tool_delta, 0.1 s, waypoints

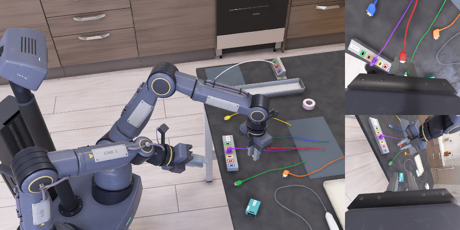R 20 1026 839, 81 55 21, 58 -78 -22, 22. L 204 1134 951, -1 100 -1, 57 0 -82, 18. Camera 1204, -5 69 72, 100 7 0

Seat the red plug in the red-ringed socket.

R510505523487494493500 L491511473500499465482
